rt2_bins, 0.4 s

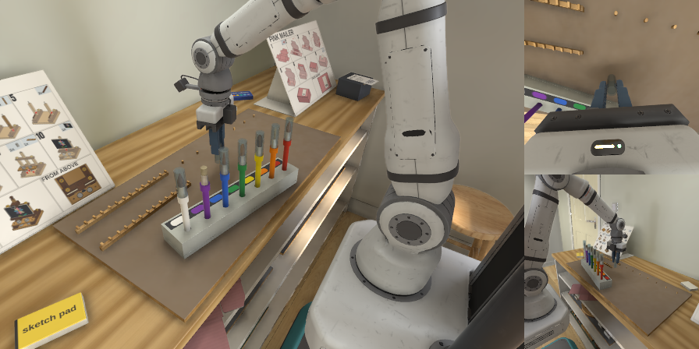R 520 -18 101, 0 0 -100, 24 -97 0, 18. Base. Camera 111 499 502, 38 -71 -59, -86 -50 5

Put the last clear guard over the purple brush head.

0 102 173 177 128 128 139 220 128 128 128
